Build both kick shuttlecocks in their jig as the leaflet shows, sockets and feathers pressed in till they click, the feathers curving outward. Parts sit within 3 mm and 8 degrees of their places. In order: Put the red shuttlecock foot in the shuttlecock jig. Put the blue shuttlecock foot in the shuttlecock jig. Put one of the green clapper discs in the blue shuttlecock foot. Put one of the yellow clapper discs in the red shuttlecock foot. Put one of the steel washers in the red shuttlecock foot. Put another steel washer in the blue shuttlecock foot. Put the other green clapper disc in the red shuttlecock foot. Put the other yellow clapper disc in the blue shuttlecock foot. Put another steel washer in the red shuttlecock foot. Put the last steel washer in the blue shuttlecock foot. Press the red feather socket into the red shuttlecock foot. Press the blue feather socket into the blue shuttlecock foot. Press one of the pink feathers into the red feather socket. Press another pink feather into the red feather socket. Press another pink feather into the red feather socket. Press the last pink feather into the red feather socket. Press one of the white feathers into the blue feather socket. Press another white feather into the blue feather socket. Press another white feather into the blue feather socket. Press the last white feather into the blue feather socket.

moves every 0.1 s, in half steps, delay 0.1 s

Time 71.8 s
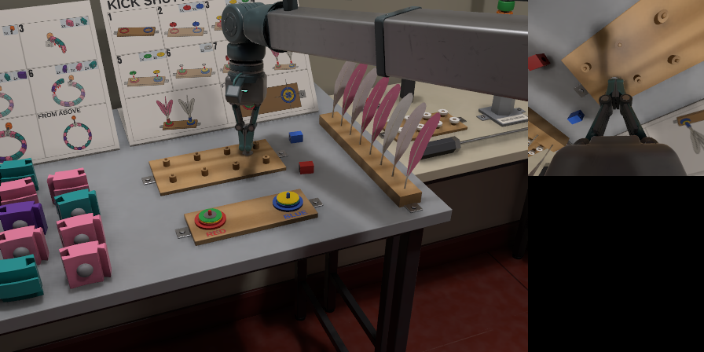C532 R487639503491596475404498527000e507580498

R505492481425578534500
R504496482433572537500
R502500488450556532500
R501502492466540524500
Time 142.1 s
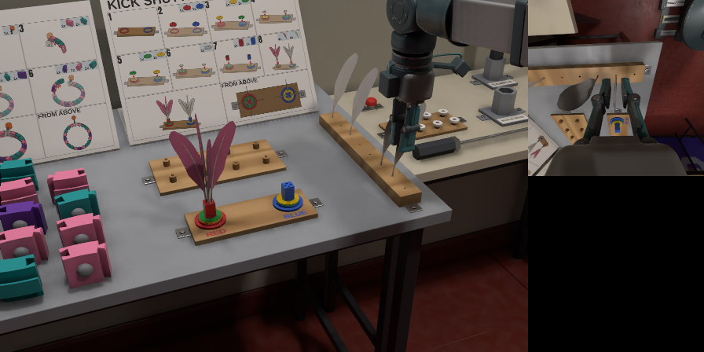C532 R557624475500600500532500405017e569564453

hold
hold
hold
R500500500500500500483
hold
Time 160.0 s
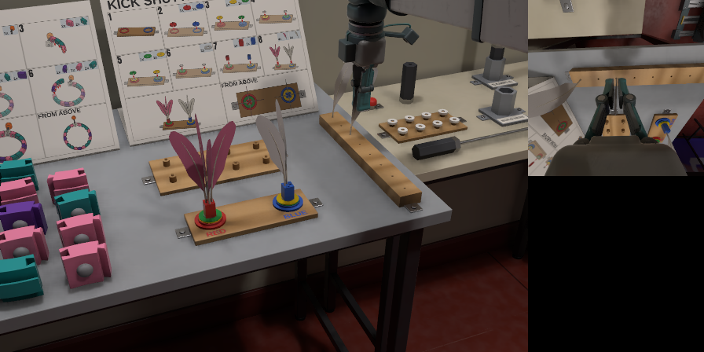C532 R544624515500600500533500406001e555565492

hold
hold
hold
R500488500
R500466500
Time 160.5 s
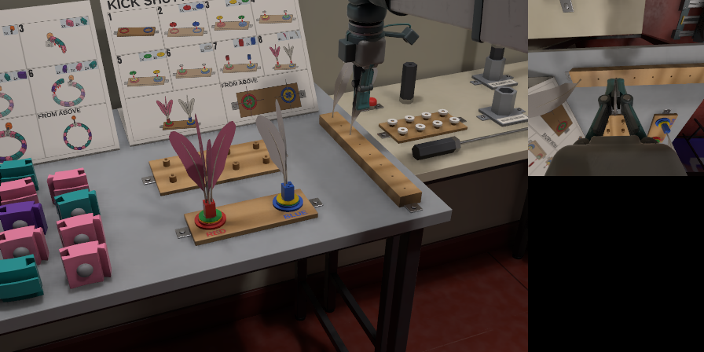C532 R544624515500600500533500406000e554565492

R500456500
R499464497
hold
R500494500
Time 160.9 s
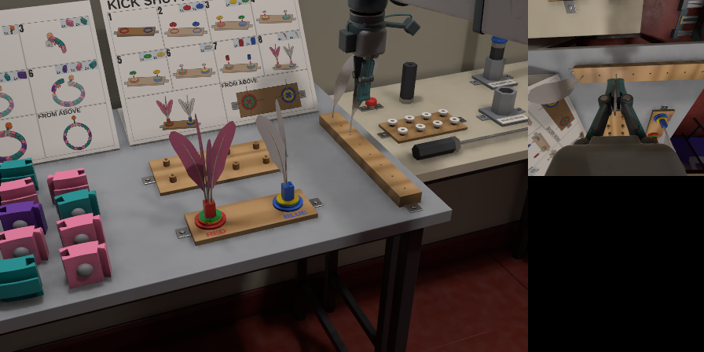C532 R544619515500600500533500406000e554560492

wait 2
R500500500
R499498497500502500500
R496492492500506500500
R491486479500514500500
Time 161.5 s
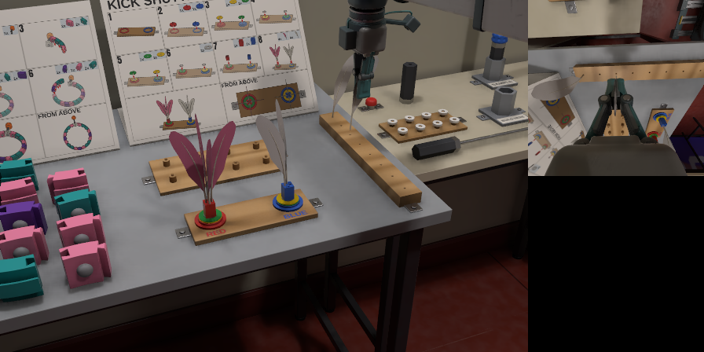C532 R544618515500600500532500405000e554559492

R478480451500536500500
R463476420501558498500
R451476390501578498500
R445478373499590497500
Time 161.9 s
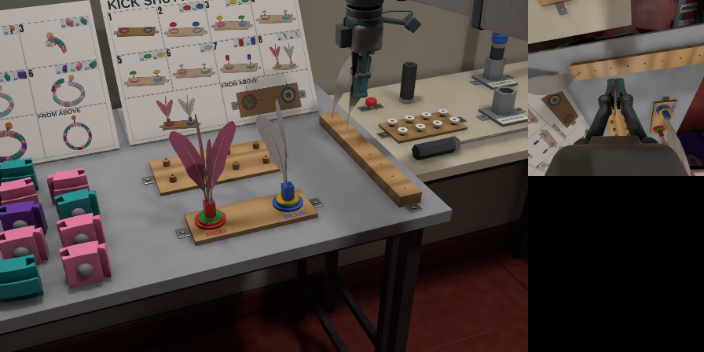C532 R541616509500600500518500402000e552557486

R441480365499596497500
R440482363499600497500
R440486363499600497500
R439490360498602499500
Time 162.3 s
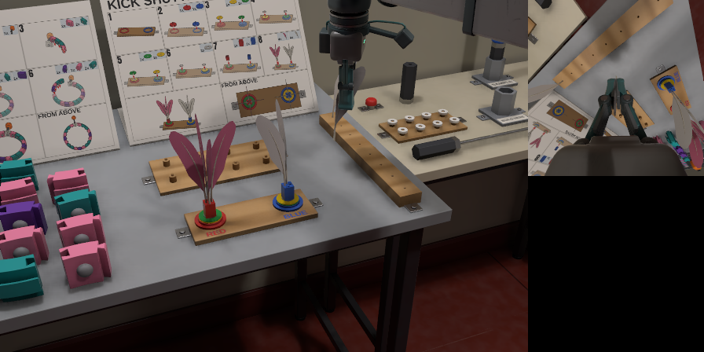C532 R531612486502600500461500408000e542554463

R439492360498602499500
R438494364496600499500
R435496378496588499500
R431502400498574499500
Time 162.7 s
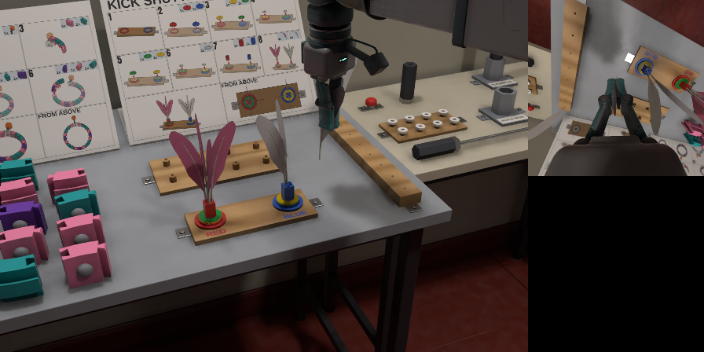C532 R522611466502600498423501436000e537553448

R433508434497552501500
R438514466
R453514489497514501500
R468512499
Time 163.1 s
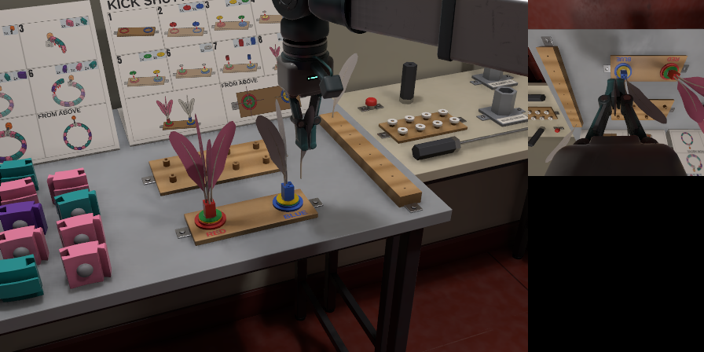C532 R512612453501600496406500465000e528554438

R483508500500502500500
hold
hold
hold
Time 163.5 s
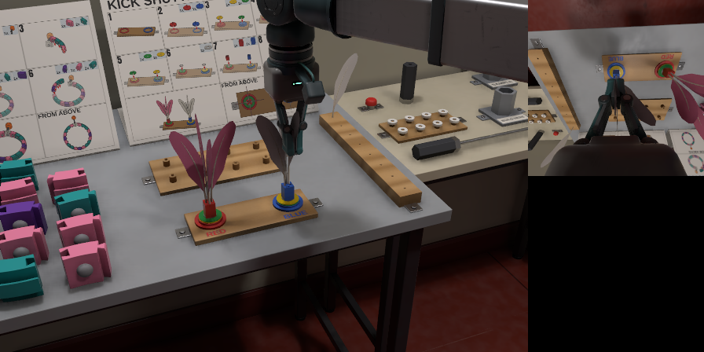C532 R508613453501600496406500467000e525555438

hold
R502502501
R502504501
R502510501
R500516500
R500522500
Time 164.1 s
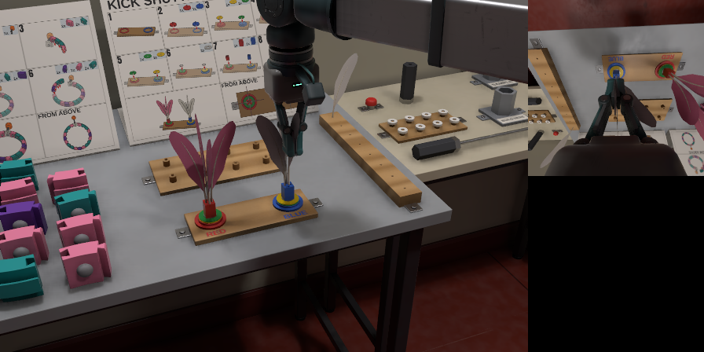C532 R508614453501600496406500467000e525556438

R500526500
R500524500
R500518500
hold
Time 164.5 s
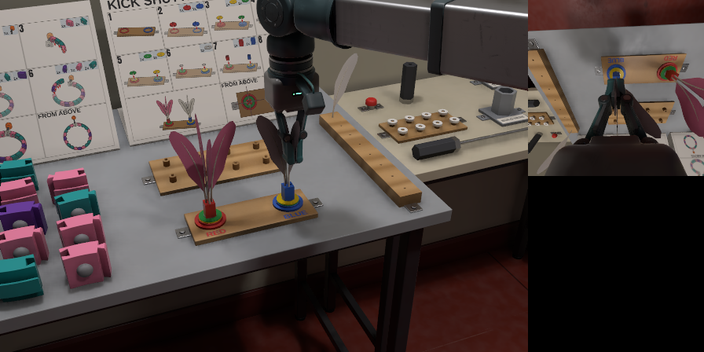C532 R508618453501600496406500467000e525559438

hold
R500504500
R500500500
R500498500
hold
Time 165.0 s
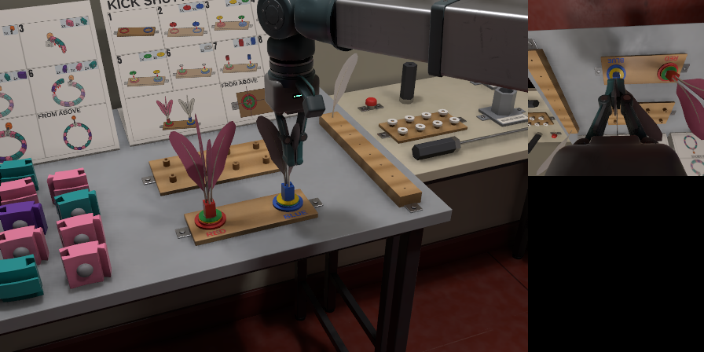C532 R508618453501600496406500467000e525559438

hold
R500498500500500500511
hold
hold
hold
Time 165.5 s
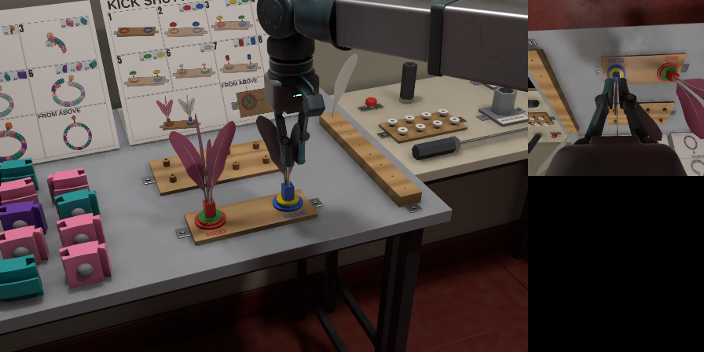C532 R508618453501600496406500467014e525559438

R500498500
R500488500
R501472498
R502446494
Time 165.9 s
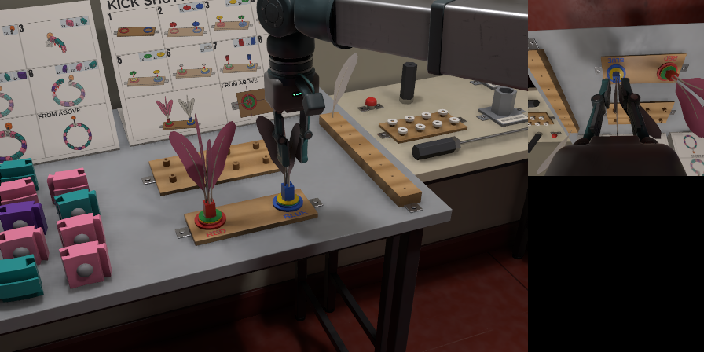C532 R508616453501600496406500467017e525557438

R503422493
R503406491
R503398493
R505398508500490500500
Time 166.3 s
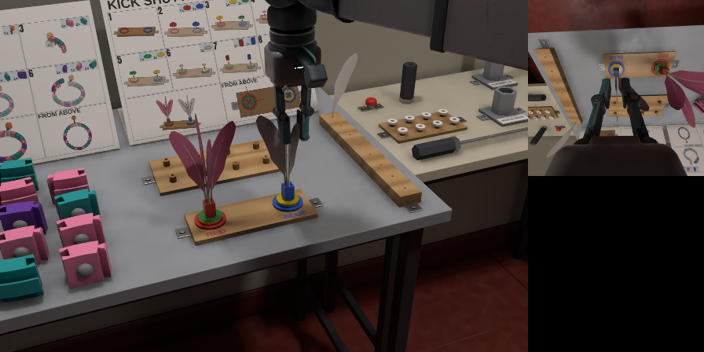C532 R508603452501600496406500467017e526546436

R508402531500478500500
R511406568500460500500
R514416599500444500500
R517446621502432501500
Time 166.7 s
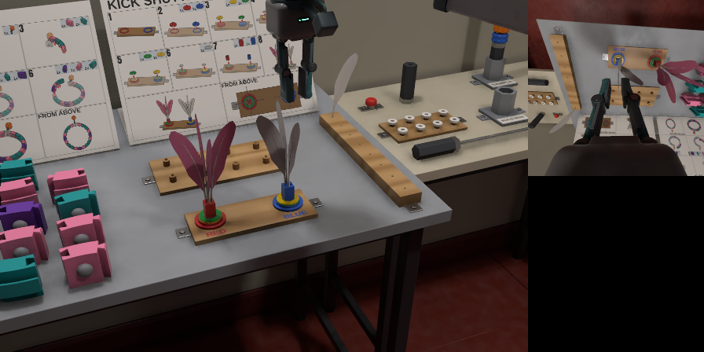C532 R510587460501600497413500451017e526533444

R518482630502426501500
R519526633502424501500
R519560633502422501500
R517582632502422501500
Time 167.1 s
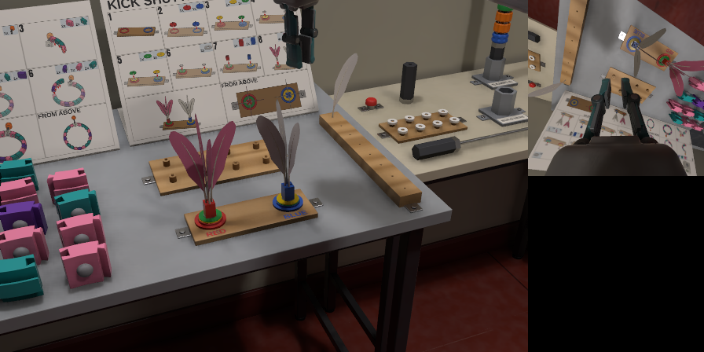C532 R513588481502600498439500421017e527533462

R517592632502422501500
R517594632501422503500
R517596632501422503500
R520596631501422503500
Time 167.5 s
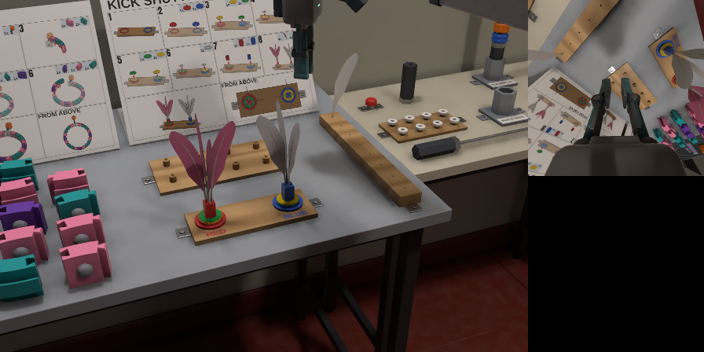C532 R515601499502600499472499404017e528542476

R520594631501424503500
R524590626501426503500
R531584618501434503500
R549566597502448501500
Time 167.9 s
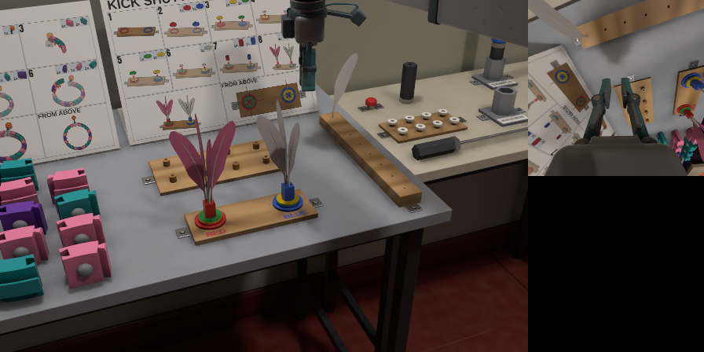C532 R518615519501600499514499401017e530556496

R568548576502466501500
R582530554
R585516540
R571510528
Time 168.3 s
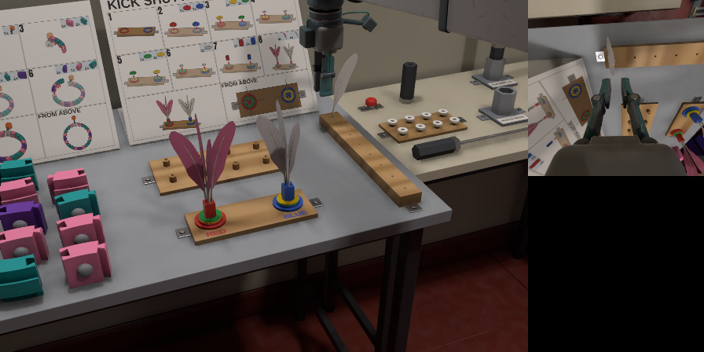C532 R530623532500600500532500405017e541564510

R551506519
R528504510
hold
hold
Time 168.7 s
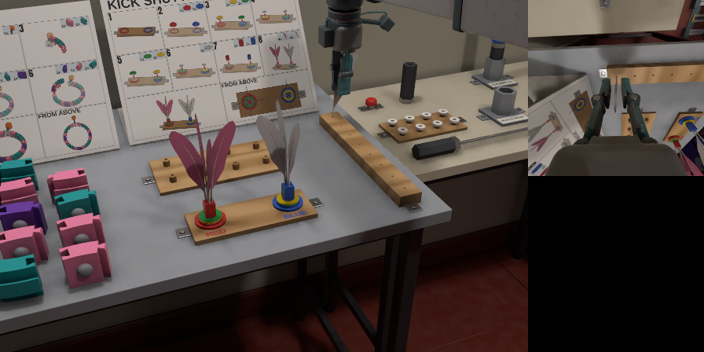C532 R537624535500600500532500405017e547565512

hold
hold
R501500498500500500483
hold
hold
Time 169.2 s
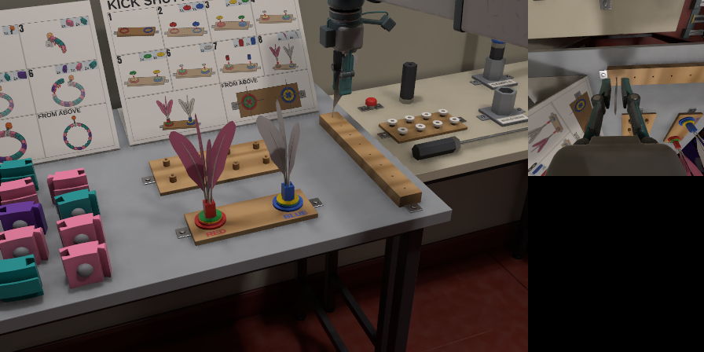C532 R537624535500600500532500405016e547565512

R500500500
hold
hold
hold
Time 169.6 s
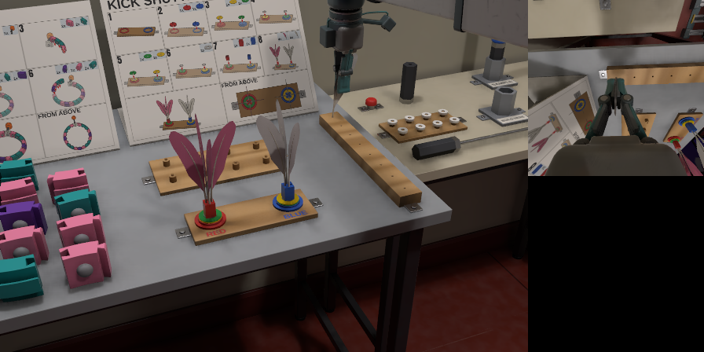C532 R537624535500600500532500405000e547565512

hold
R500496500
R500476500
R500458500
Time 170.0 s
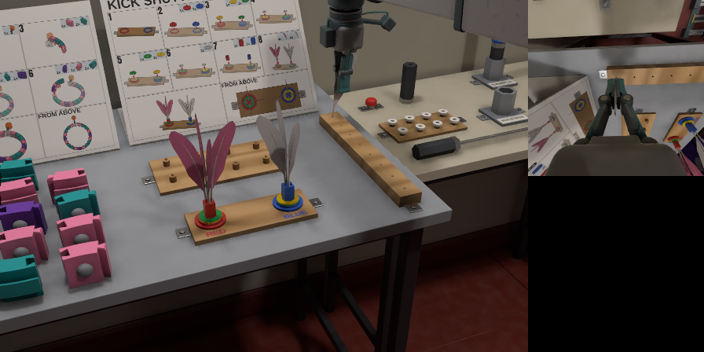C532 R537624535500600500532500405000e547565512

R500458500
hold
hold
hold
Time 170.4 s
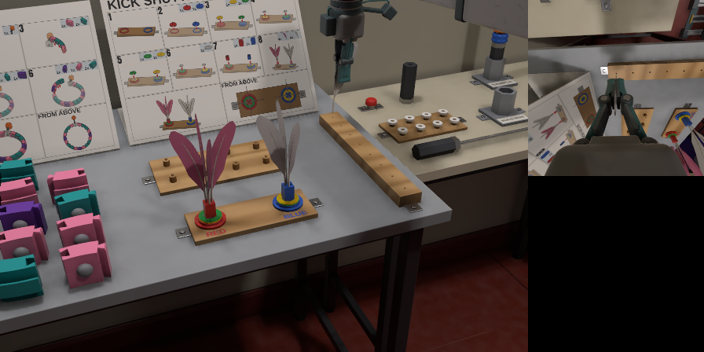C532 R537618535500600500532500405000e547560512

hold
R496492492
R491486478
R480478446
R468474413501500498500
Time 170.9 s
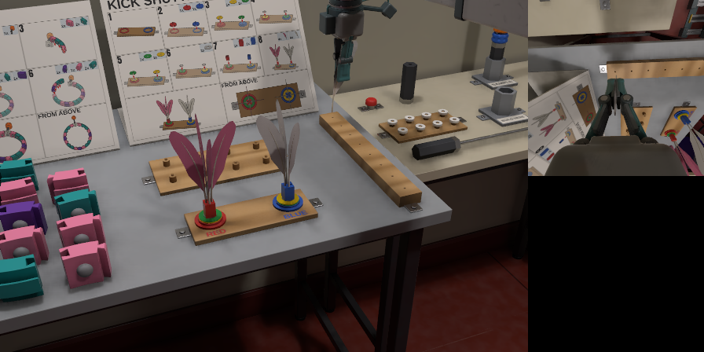C532 R536617532500600500532500405000e546558509

R457476386
R449478368
R448480359501500498500
R447482356
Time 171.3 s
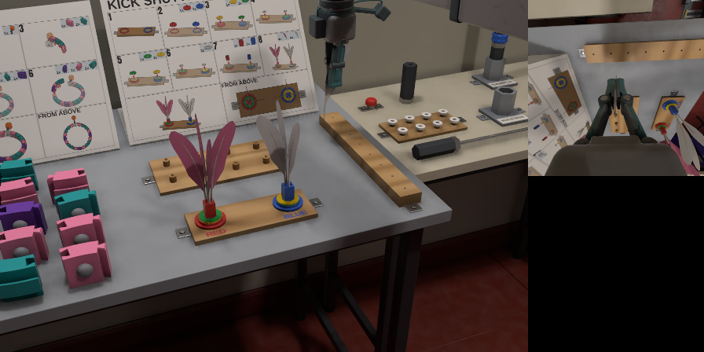C532 R528613513501600501532500405000e540555490

R446486354499500497500
R446490354499500497500
R446492354
R447494355501500498500
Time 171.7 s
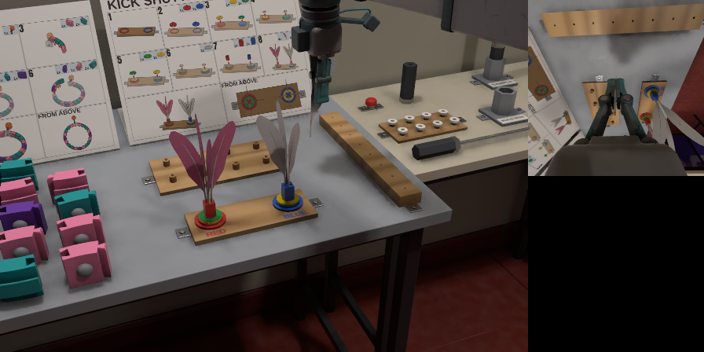C532 R520611490503600501532500405000e533553469

R450496360501500498500
R456500366
R467508388
R478514411
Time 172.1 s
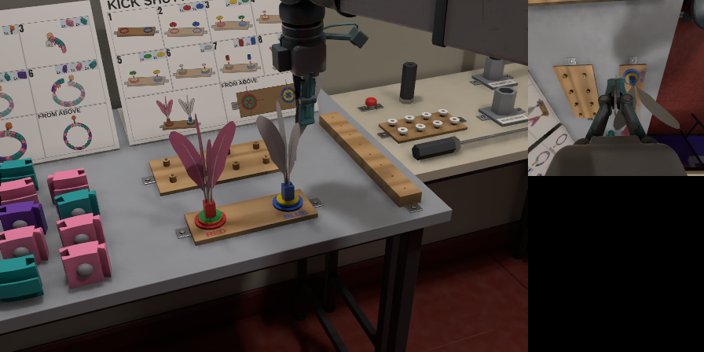C532 R513610470504600502532501405000e528553453

R488516440
R492514463
hold
hold
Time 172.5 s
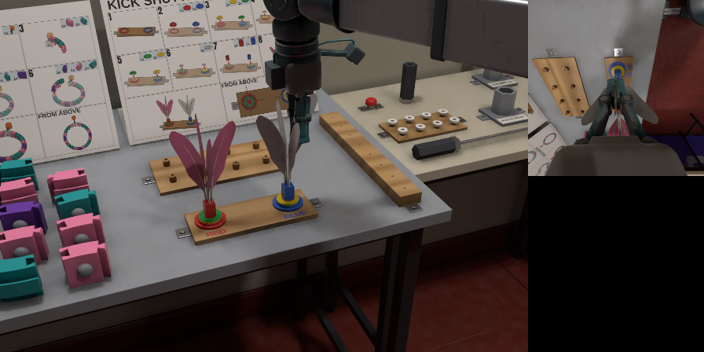C532 R511613460503600501532500405000e526555441

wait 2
R503502499
R503504499
R503510499
R501514498
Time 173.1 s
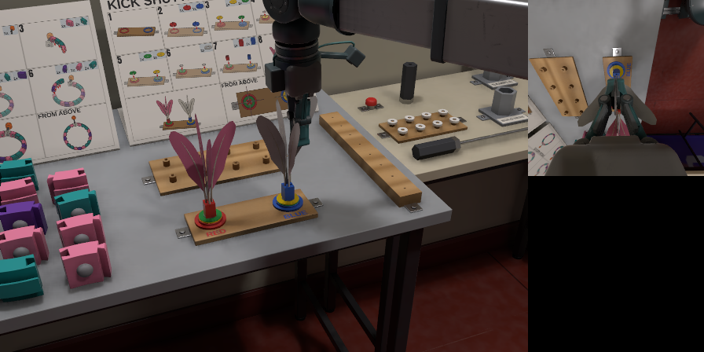C532 R511613460503600501532500405000e526555441

R500520500
R500524500
R500524500
R500520500
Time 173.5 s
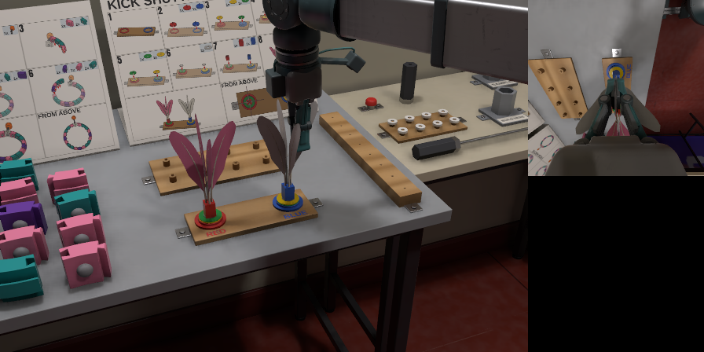C532 R511617460503600501532500405000e527558441

R500512500
hold
R500504500
R500500500
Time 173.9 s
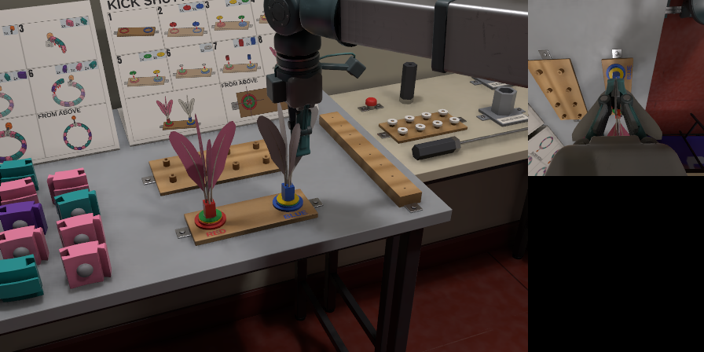C532 R511618460503600501532500405000e527559441

R500498500
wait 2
R500498500501498498511
hold
R500500500
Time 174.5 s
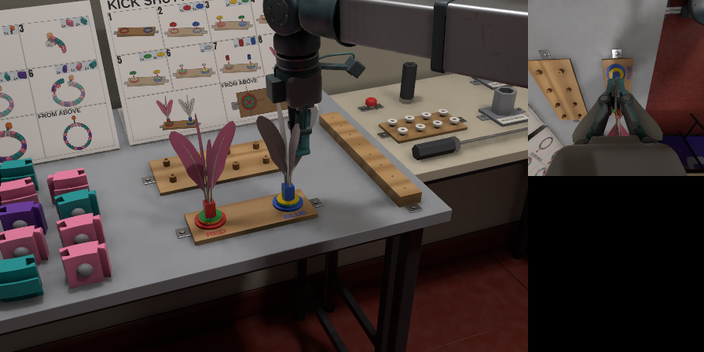C532 R511617460504600502533500406003e526559441

R500500500500500500500
hold
hold
R506500502
R517500506
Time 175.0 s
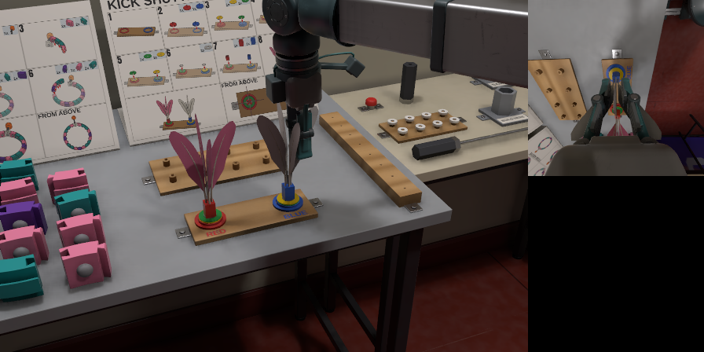C532 R511617460504600502533500406017e526559441

R537500514
R561500520
R576494524500500500533
R584482521
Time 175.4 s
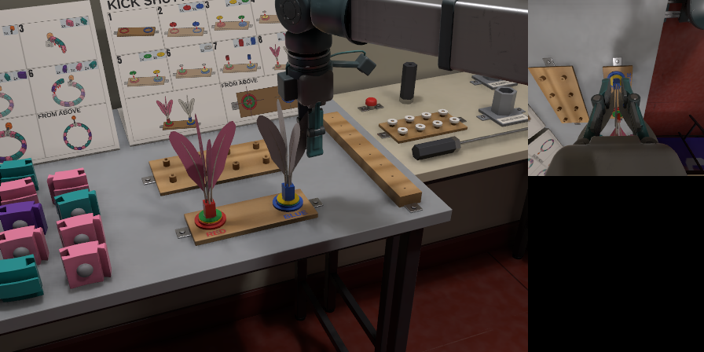C532 R519617463504600502533500406017e533559443

R578458508
R568426489
R555398473
R548380462
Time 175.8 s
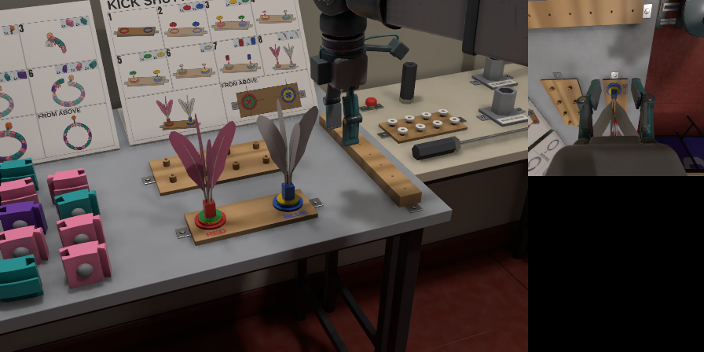C532 R530608462503600502533500406050e544550442

R544374457
R542372456
R538384461
R529406468
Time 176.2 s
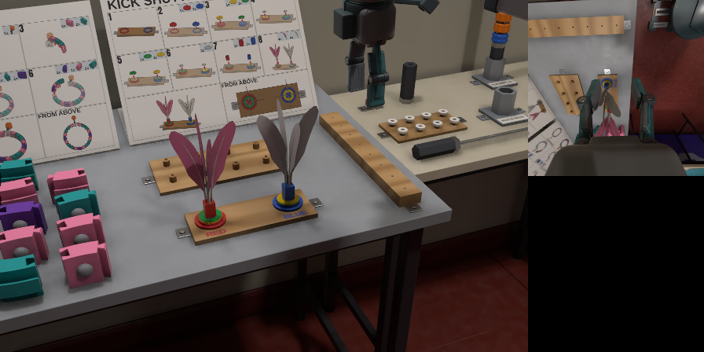C532 R537588456503600502533501406050e551533435

R521438478
R511466487
hold
hold
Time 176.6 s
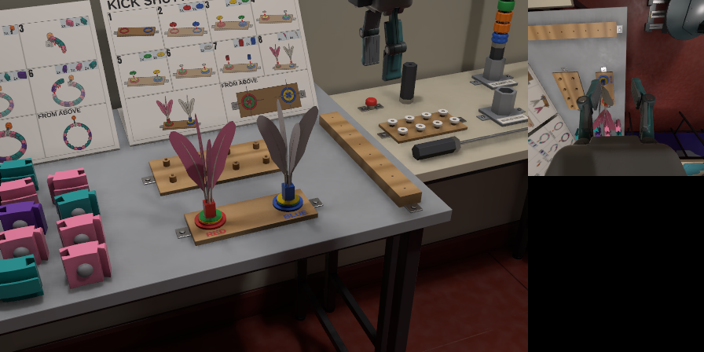C532 R540580453504600502533500406050e553527432

hold
hold
hold
hold
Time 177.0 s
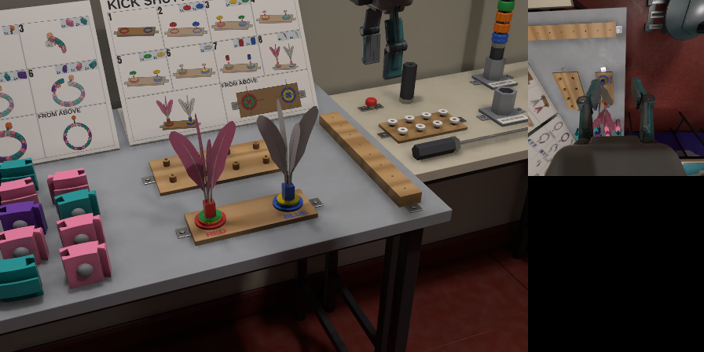C532 R540580453504600502533500406050e553527432

hold
hold
hold
hold
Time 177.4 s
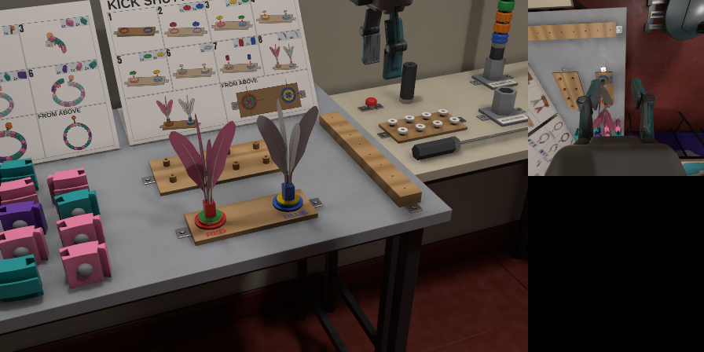C532 R540580453504600502533500406050e553527432

done
